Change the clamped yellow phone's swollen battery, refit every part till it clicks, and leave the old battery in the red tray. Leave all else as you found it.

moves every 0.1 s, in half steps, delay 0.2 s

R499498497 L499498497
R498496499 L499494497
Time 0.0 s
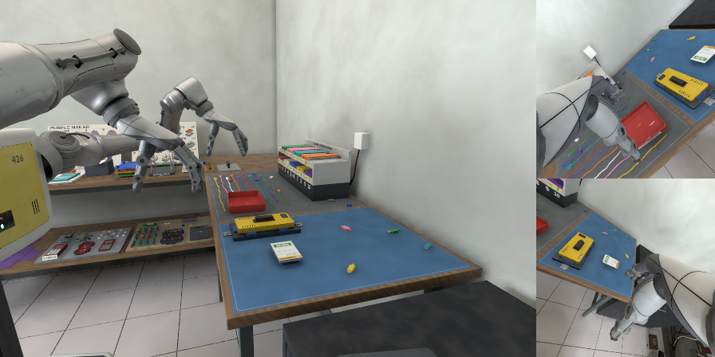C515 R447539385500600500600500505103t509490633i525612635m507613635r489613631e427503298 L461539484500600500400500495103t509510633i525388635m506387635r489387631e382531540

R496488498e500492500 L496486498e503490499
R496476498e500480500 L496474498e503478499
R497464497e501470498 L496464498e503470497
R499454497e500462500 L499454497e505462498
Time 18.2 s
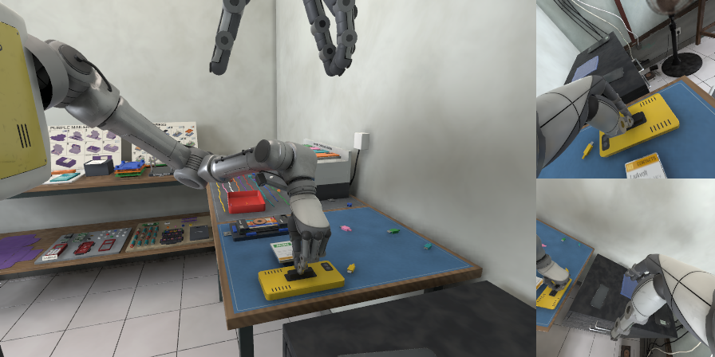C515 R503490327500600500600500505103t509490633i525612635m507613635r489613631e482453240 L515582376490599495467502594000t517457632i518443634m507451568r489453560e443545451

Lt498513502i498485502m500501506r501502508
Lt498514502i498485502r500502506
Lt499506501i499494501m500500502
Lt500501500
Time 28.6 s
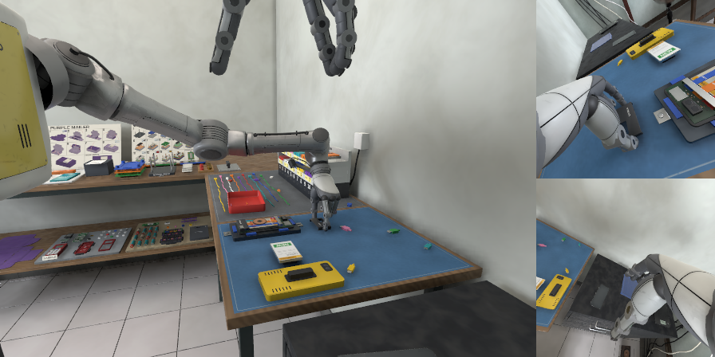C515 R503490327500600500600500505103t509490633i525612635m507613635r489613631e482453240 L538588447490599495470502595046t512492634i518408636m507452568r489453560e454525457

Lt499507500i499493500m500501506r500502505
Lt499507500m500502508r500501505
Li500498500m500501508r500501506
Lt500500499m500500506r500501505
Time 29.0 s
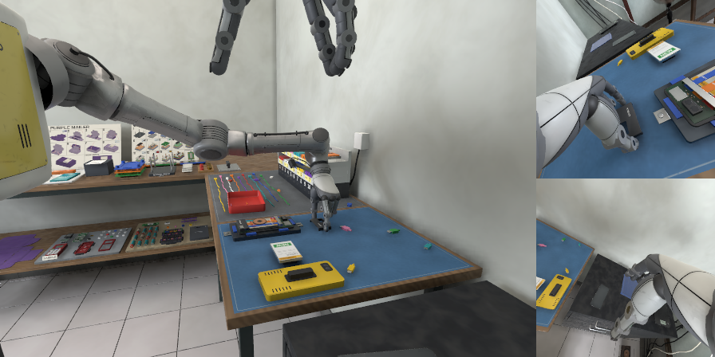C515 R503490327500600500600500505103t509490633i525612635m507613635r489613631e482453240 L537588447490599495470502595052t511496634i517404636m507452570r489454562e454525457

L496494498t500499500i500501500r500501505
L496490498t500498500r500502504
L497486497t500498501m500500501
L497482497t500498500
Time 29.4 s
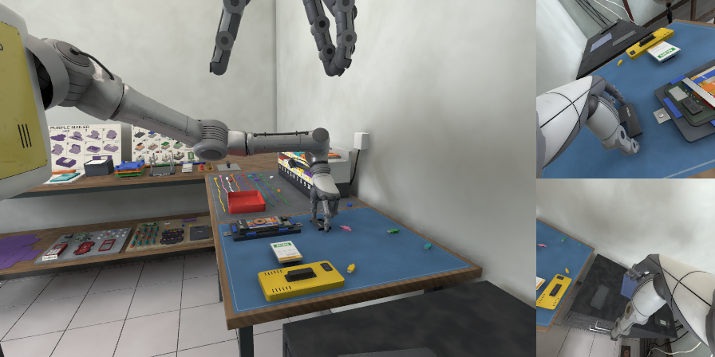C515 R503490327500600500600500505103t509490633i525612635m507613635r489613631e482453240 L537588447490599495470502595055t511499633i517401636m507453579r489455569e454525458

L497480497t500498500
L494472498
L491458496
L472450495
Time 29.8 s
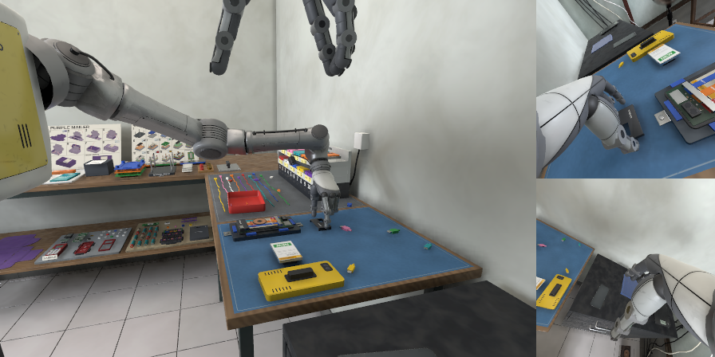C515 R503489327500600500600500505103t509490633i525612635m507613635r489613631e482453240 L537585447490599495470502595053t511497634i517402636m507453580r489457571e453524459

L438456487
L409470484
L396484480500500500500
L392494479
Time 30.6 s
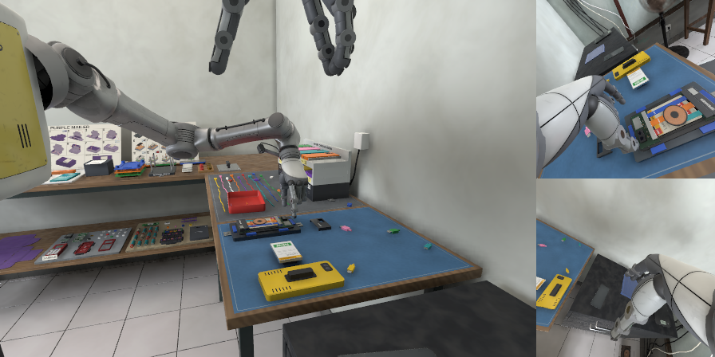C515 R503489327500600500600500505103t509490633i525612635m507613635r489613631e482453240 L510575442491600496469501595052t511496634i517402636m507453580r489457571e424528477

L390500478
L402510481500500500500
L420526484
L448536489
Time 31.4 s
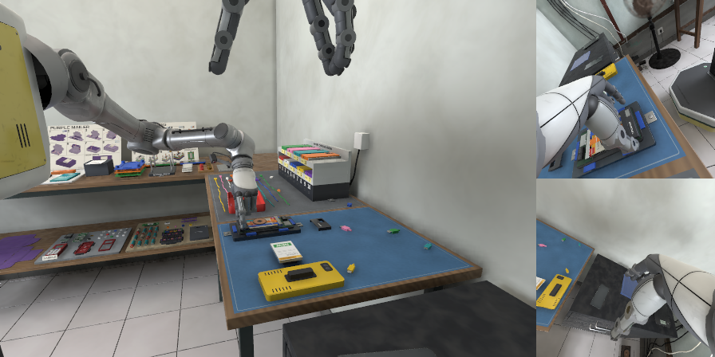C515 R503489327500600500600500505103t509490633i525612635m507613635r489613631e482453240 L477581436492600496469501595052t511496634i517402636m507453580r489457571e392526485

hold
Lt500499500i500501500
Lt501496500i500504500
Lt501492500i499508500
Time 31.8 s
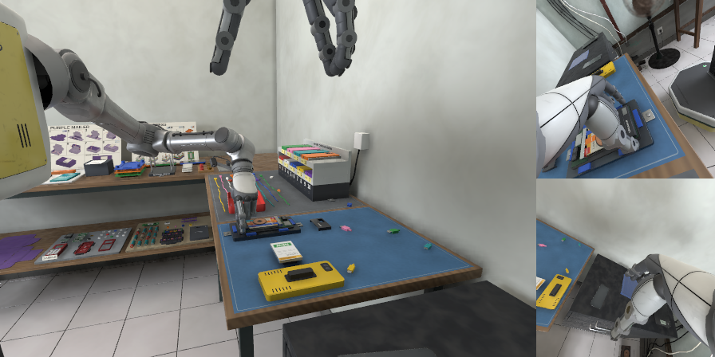C515 R503490327500600500600500505103t509490633i525612635m507613635r489613631e482453240 L477583436492600496469501595052t511496634i517402636m507453580r489457571e392527484

Lt502490500i500510500
Lt500492500r500500499
Lt501480498i502518498m500500497r500500497
Lt502466494i503532494
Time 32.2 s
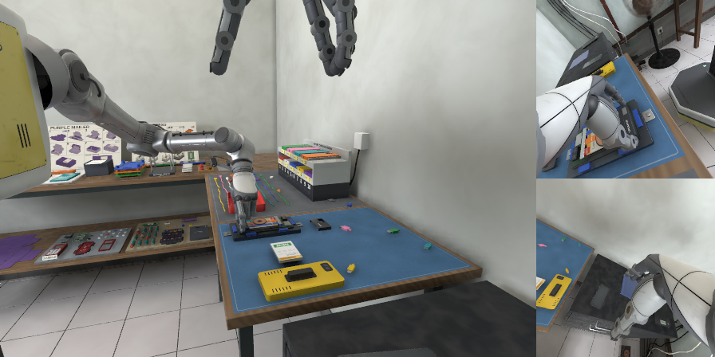C515 R503490327500600500600500505103t509490633i525612635m507613635r489613631e482453240 L477583436492600496469501595043t512491634i516409636m507453580r489457571e392527484

Lt502463493i503535493m500500496r500500497
Lt503460491i503537491m500500497r500500497
Lt503460491m500500497r500500497
Lt503460491m500500497r500499497
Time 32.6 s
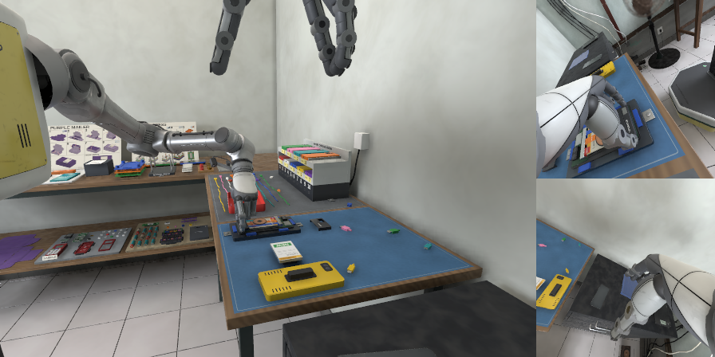C515 R503490327500600500600500505103t509490633i525612635m507613635r489613631e482453240 L477583436492600496469501595040t512489634i516411635m507453577r489457568e392527484

Lt503460491m500500497r500499497
Lt503461491m500500497r500499497
Lt503461491m500500497r500499497
L499494497t503461491m500500497
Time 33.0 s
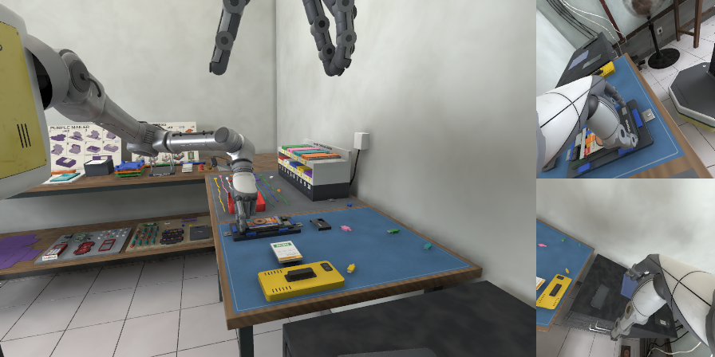C515 R503489327500600500600500505103t509490633i525612635m507613635r489613631e482453240 L477583436492600496470501595040t512488634i515411635m507453573r489456564e392527484

L499492497t503461491m500499498r500499498
L499488497t503461491i505537491m500499498r500498499
L499486497t503461491m500499499
L499484497t503461491m500499499
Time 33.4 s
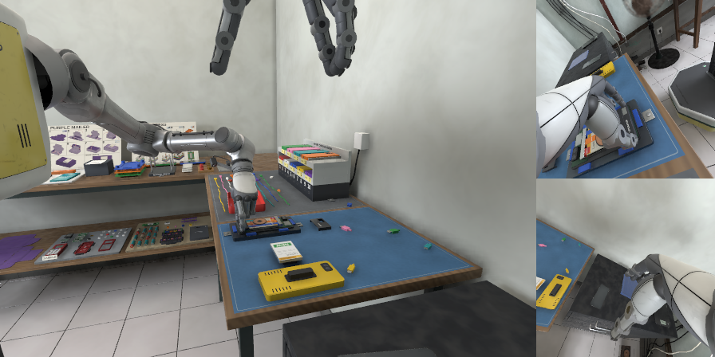C515 R503490327500600500600500505103t509490633i525612635m507613635r489613631e482453240 L477583436492600496470501595040t512488634i515411635m507453569r489455561e392527484

L496488498t503461491
L498492499t503461491
L498492499t503461491
L498492499t503461491
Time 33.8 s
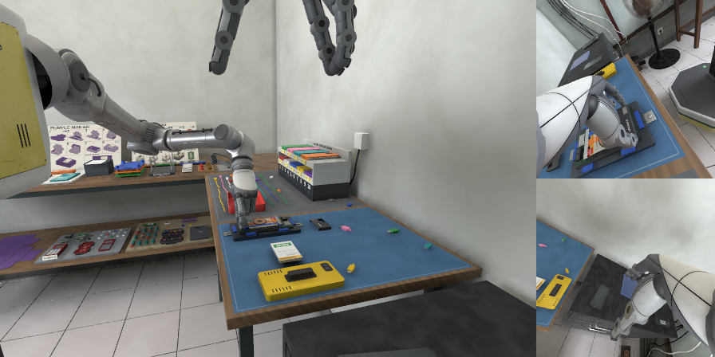C515 R503489327500600500600500505103t509490633i525612635m507613635r489613631e482453240 L477581436492600496469501595040t512488634i518411635m507451568r489453560e392526485

L499490497t503461491
L499488497t503461491
L499484497t503461491
L498484499t503461491
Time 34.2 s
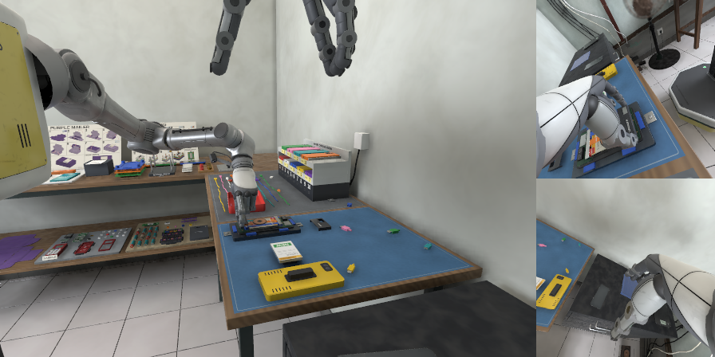C515 R503490327500600500600500505103t509490633i525612635m507613635r489613631e482453240 L477580436492600496469501595041t512488634i518411635m507451568r489453560e392525485

L498484499t503461491
Lt503461491
Lt504461491
Lt504461491
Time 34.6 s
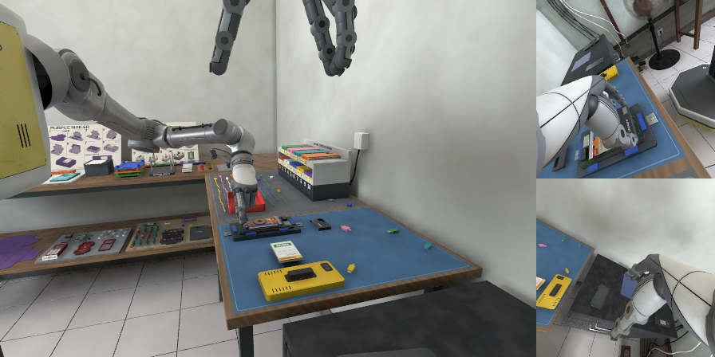C515 R503490327500600500600500505103t509490633i525612635m507613635r489613631e482453240 L477577436492600496469501595041t512488634i518411635m507451568r489453560e392524486

Lt504461491
L499496493t503464492i502535492
L500496474t503468494i501531494
L504498450t503471495i501528495
L510498420500500500500t503473496i502526496
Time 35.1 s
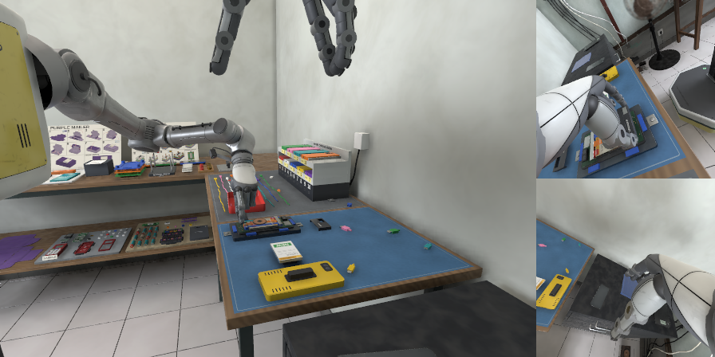C515 R503489327500600500600500505103t509490633i525612635m507613635r489613631e482453240 L477576435492600496469501595041t512488634i517411635m507451568r489453560e393524486

L512498399499500502500t503474496i503524496
L512496388t502475497i502523497
L513496386t503476497e556554458
L513498386497500501500t502477497i501522497
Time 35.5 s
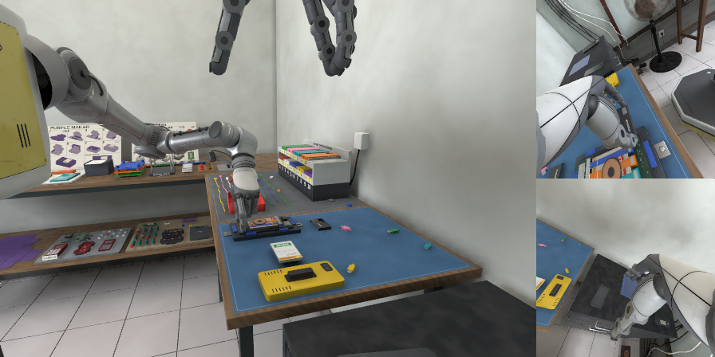C515 R503489327500600499600500505103t509490633i525612635m507613635r489613631e482453240 L479577418491599496469501595041t512488634i517410635m507451568r489453560e399529483

L511504390t502477497
L509526411t502477497
L505548435t502478497
L501554466t502478497
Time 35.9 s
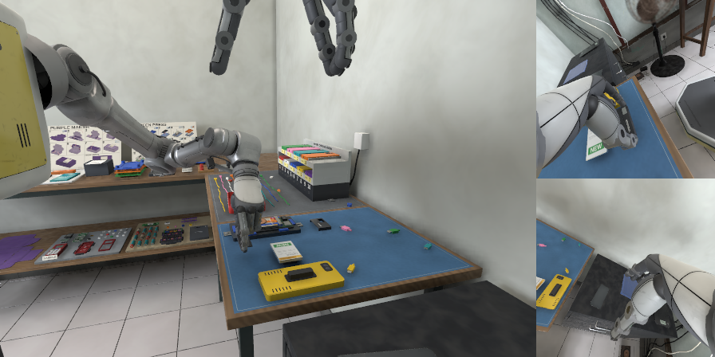C515 R503489327500600499600500505103t509490633i525612635m507613635r489613631e482453240 L482577396490599495469501595041t512488634i516410635m507451568r489453560e411539474

L498542488t502478498i502521498
L497522501t502478498
Lt502478498
L498500499t502478497
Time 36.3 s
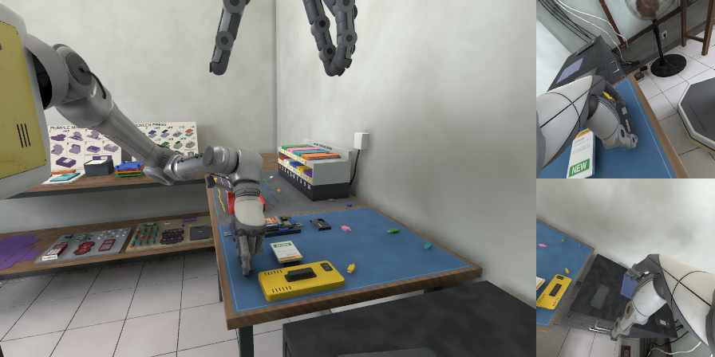C515 R503489327500600500600500505103t509490633i525612635m507613635r489613631e482453240 L483587389490599495469502595041t512489634i516410635m507451568r489453560e413547467

Lt502479497
Lt502478497
Lt502478497
Lt502478497
L498500499t502478497
Lt502478497
Lt502478497
Lt502479497
Lt502479497
Lt501489499i501511499
Lt500500501i500500501
Lt500501500i500499500
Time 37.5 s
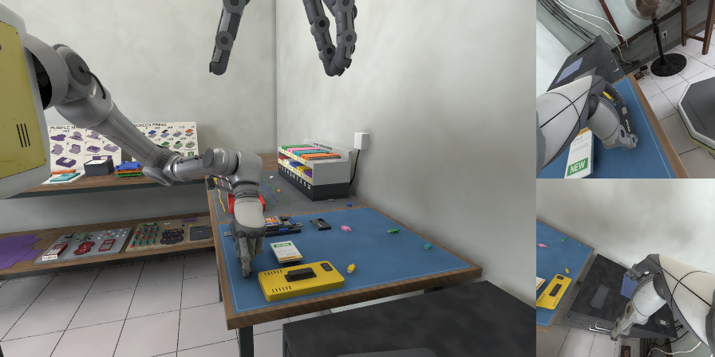C515 R503490327500600500600500505103t509490633i525612635m507613635r489613631e482453240 L483588390490599495469502595042t512489634i516410635m507451568r489453560e412547467

hold
Lt500501500i500501500
Lt500502500i500499500
Lt499506500i500496500m500500501
Lt499508500i500495500m500501506r500502505
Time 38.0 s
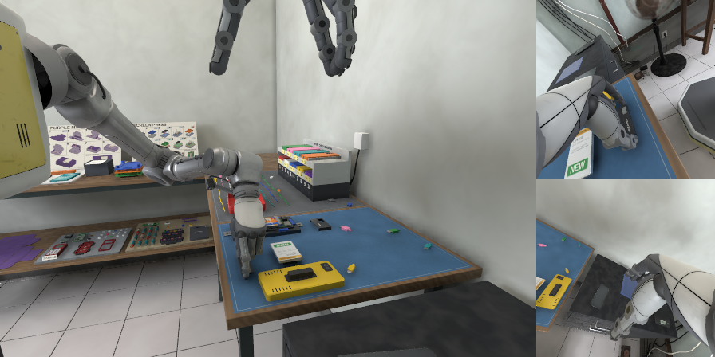C515 R503490327500600500600500505103t509490633i525612635m507613635r489613631e482453240 L483588390490599495469502595044t512489634i516407636m507451568r489453560e412547467

Lt498509500m500502508r500501505
Lt499507500i500499500m500502508r500501506
Lm500500506r500501505
L498496499m500500504r500502505
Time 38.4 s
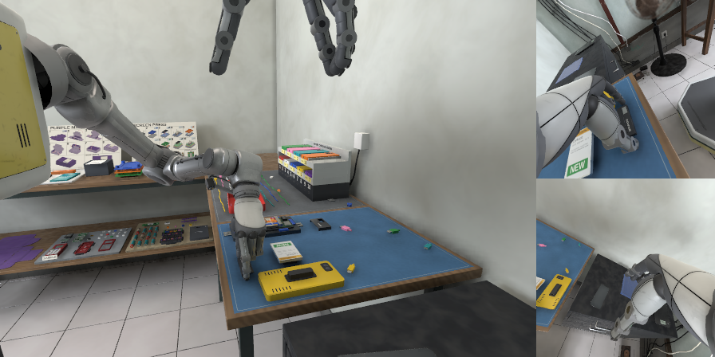C515 R503490327500600500600500505103t509490633i525612635m507613635r489613631e482453240 L483588390490599495469502595052t511496634i516402636m507453574r489454565e412547467

L498492499
L498488499t500499500r500501502
L498484499t500497500m500500501
L498482499t500496500
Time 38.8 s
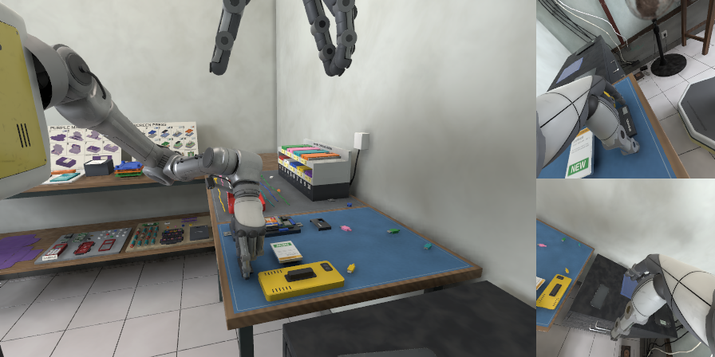C515 R503490327500600500600500505103t509490633i525612635m507613635r489613631e482453240 L483587390490599495469502595055t510499634i516403636m507453579r489456570e412547467

L498478499
L501472498
L501474498
L498484499
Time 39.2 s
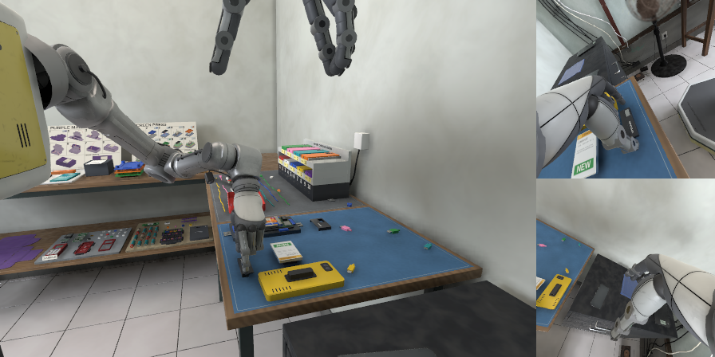C515 R503489327500600500600500505103t509490633i525612635m507613635r489613631e482453240 L483583390490599495469502595051t511496634i516403636m507453580r489457571e413545468

hold
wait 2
Li500499500
Lt499503500i500496500
Lt498509500i500490500
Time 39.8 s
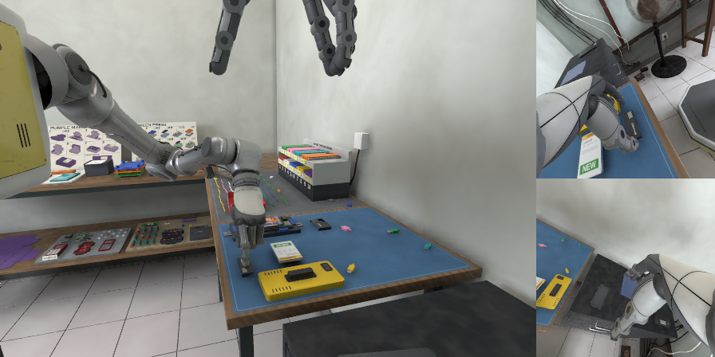C515 R503489327500600500600500505103t509490633i525612635m507613635r489613631e482453240 L483581390490599495469502595051t511495634i516403636m507453580r489457571e414544469

Lt498513500i500487499
Lt498511499i500490498
hold
hold
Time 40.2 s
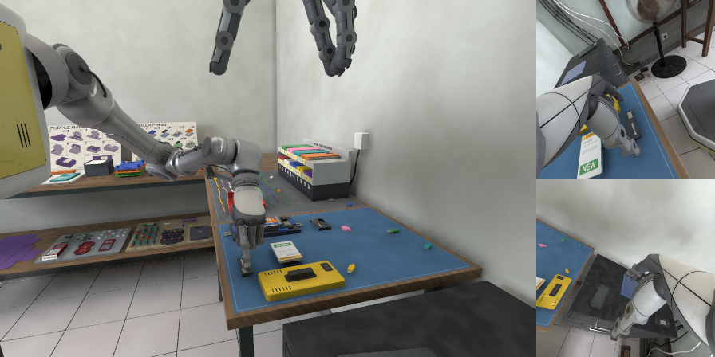C515 R503489327500600500600500505103t509490633i525612635m507613635r489613631e482453240 L483581390490599495469502595068t509506634i516390635m507453580r489457571e414544469

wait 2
L500490504500494500500t501495500i500502500
L504480512500488500500t501492501i500505500
L508480523500482500500t502489501i500507500e487500505
L510484528500476500500t502490500i500505499
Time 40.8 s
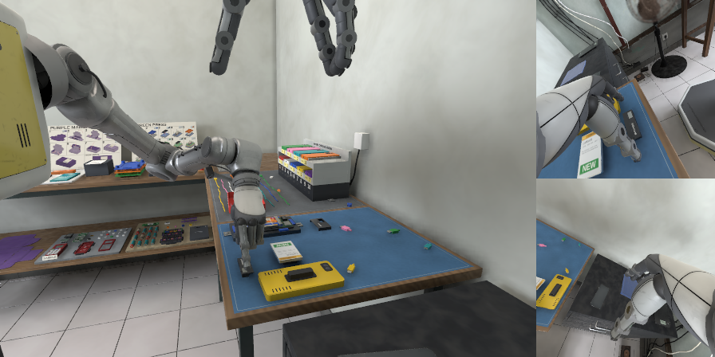C515 R503490327500600500600500505103t509490633i525612635m507613635r489613631e482453240 L483580390490599495468502595069t509509633i516393636m507453580r489457571e414544469

L512490533500472500500t502489499
L513494536500470500500t502490496i500504499
L515498537500470500500t502490492i500507496
L513498536500470500500t502491490i500510493
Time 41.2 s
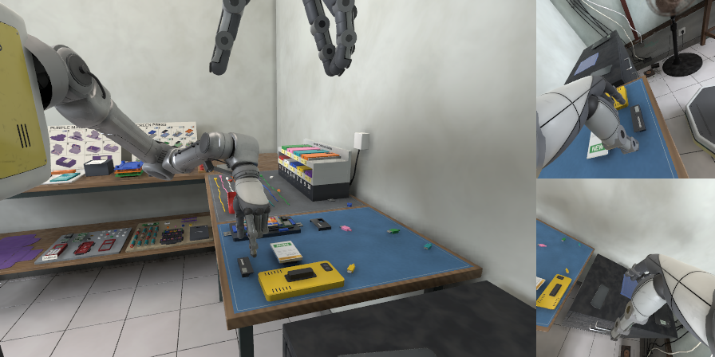C515 R503489327500600500600500505103t509490633i525612635m507613635r489613631e482453240 L485577396491599493453502588051t511495634i516402636m507453580r489457571e410544471

L513498536501470498500t502491492i500510490
L513498536501468498500t502490495i500509491
L513498536500468500500i501509495
L513498536500470500500i501510498
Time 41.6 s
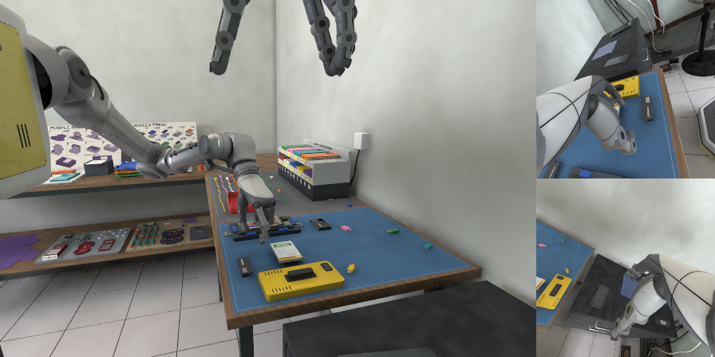C515 R503489327500600500600500505103t509490633i525612635m507613635r489613631e482453240 L489577404492599490435502576032t514482624i516413629m507453580r489457571e404544472

L513498536501470498500t500498500i501510500
L513498536501468498500t500498501i501511500
L514498534500468500500t501497501i501505500
L514500534500470500500t501494500i501505500
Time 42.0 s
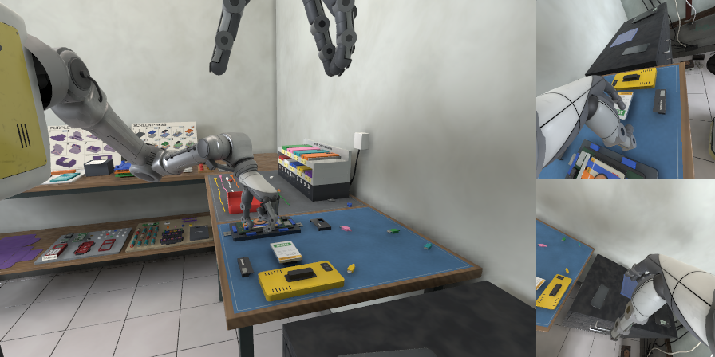C515 R503489327500600500600500505103t509490633i525612635m507613635r489613631e482453240 L492577411495599489420503560019t515475622i517426624m507453580r489457571e399546471

L513498536501470498500t501492500i500504500e488520482
L513498536501470498500t501495500i500503500
L513498536500468500500t501495500
L513498536500468500500t500498499i500503499
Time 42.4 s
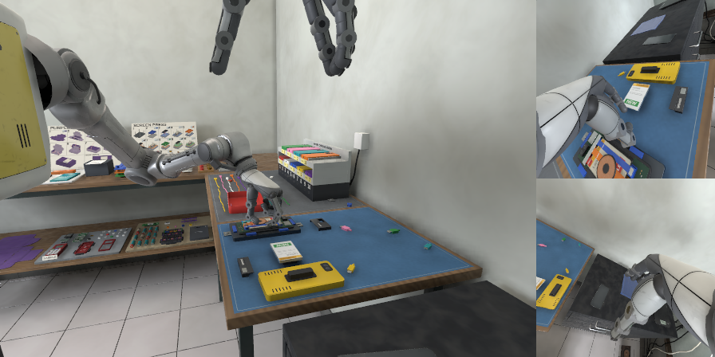C515 R503489327500600500600500505103t509490633i525612635m507613635r489613631e482453240 L496577419498599487409503540010t516470622i518433624m507453580r489457571e395549469

L514498534500470500500t500494498i501507497m500500498r500500498
L514498534501470498500t500499500i500501500m500499500r500500501
L513498536501468498500t500499501i500498501r500500501
L511500535500468500500
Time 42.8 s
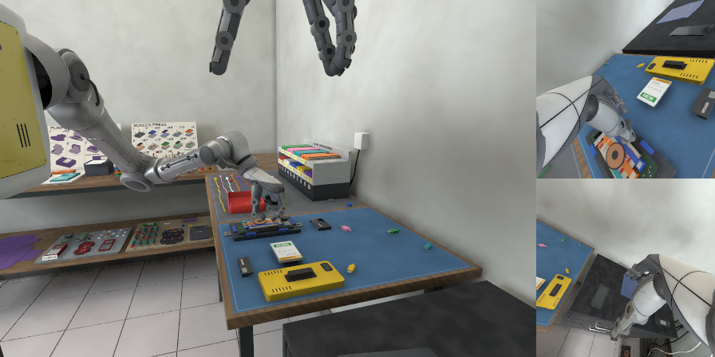C515 R503489327500600500600500505103t509490633i525612635m507613635r489613631e482453240 L499577427500599486402503519003t517465622i519437623m507453580r489457571e393552466

L512500533500470500500
L514500534502470501500
L512504533502472501500
L512510529501474498500
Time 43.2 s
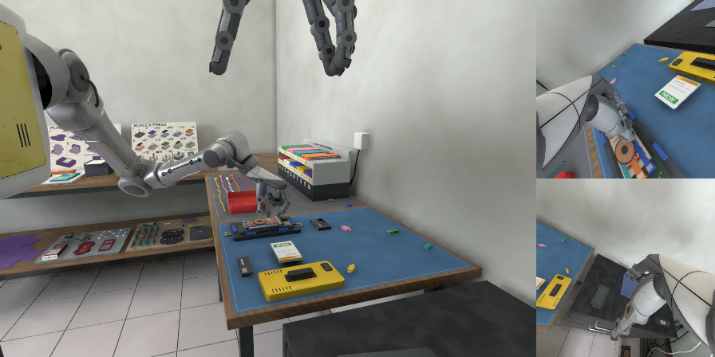C515 R503489327500600500600500505103t509490633i525612635m507613635r489613631e482453240 L502577434504599486400503497004t517464622i519435624m507452580r489457572e393555462

L510518524501478498500
L506526518500482500500
L502528510
L499528502
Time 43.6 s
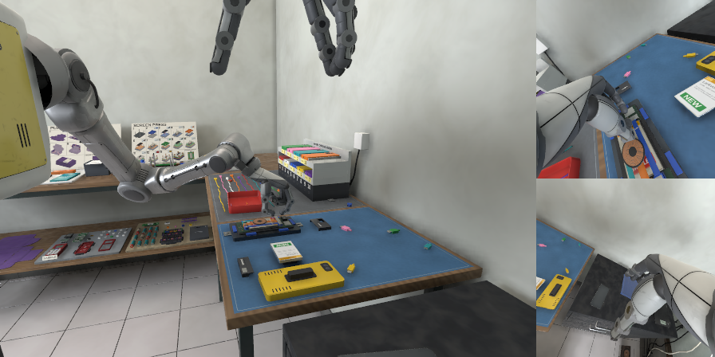C515 R503490327500600500600500505103t509490633i525612635m507613635r489613631e482453240 L505579441506599487402503478004t517464622i519435624m507452580r489457572e394558459

L498516499503500499500
hold
hold
L499500497t500501500
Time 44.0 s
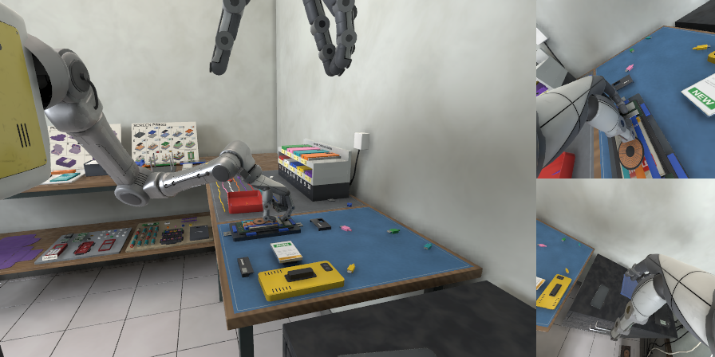C515 R503489327500600500600500505103t509490633i525612635m507613635r489613631e482453240 L505585442507599487403503474004t517464622i519435624m507452580r489457572e393560456

hold
Le502480527
Le501454555
Lt500501501e502438568
Le505436565
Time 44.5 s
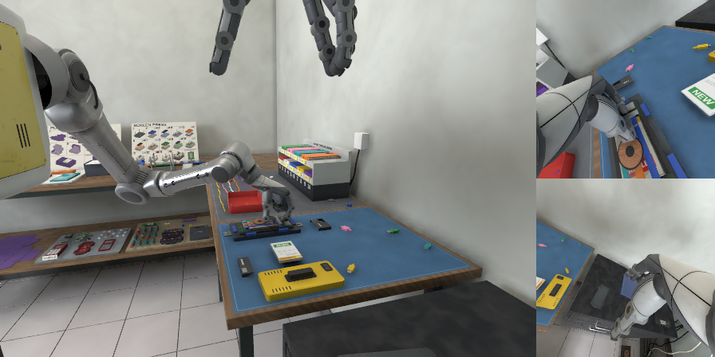C515 R503490327500600500600500505103t509490633i525612635m507613635r489613631e482453240 L505585442507599488403504474004t517464622i519435624m507452580r489457572e393559458

Le510434560
Le510442548
hold
Lt500502501
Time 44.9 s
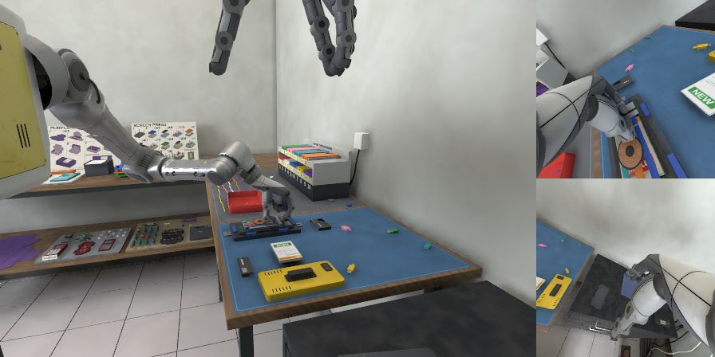C515 R503489327500600500600500505103t509490633i525612635m507613635r489613631e482453240 L505585442507599488403503474003t517463622i519435624m507452580r489457572e394546471

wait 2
Lt500499501i500503500
Lt500496501i500505500
Li500505500
Lt501495500i501505500
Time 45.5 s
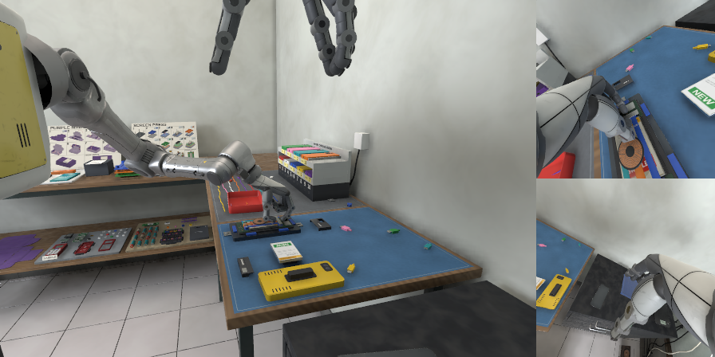C515 R503489327500600500600500505103t509490633i525612635m507613635r489613631e482453240 L505585442507599488403503474003t517463622i519435624m507452580r489457572e394542475

Lt501495500i500501500
Lt501495500
Lt500498499i500502499
Lt500496498i501506497m500501498r500500498
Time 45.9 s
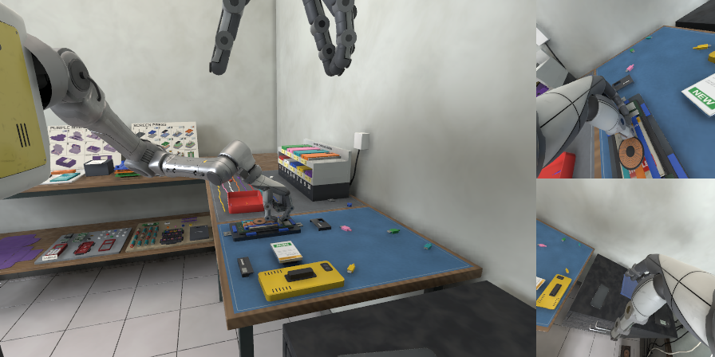C515 R503490327500600500600500505103t509490633i525612635m507613635r489613631e482453240 L505585442507599488403504474000t518459623i519439624m507452580r489457572e394542475

Lt500497498m500500496r500500497
Lr500500497
Li501504499m500500497r500500497
Lm500500497r500500497
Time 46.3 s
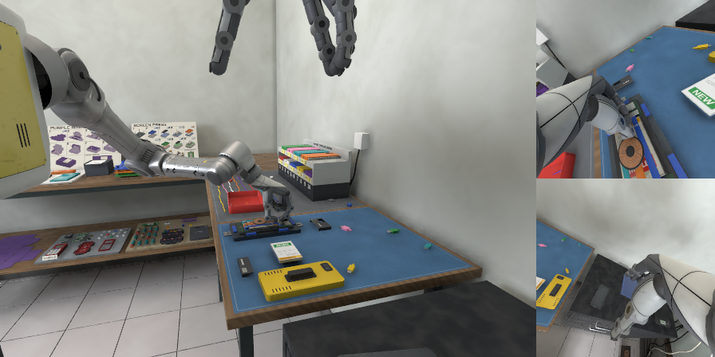C515 R503490327500600500600500505103t509490633i525612635m507613635r489613631e482453240 L505585442507599488403504474000t518459622i519440624m507453578r489457570e394542475

Lt500495499m500500497r500500497
L497498497
L497496497m500500498r500499498
L499496497
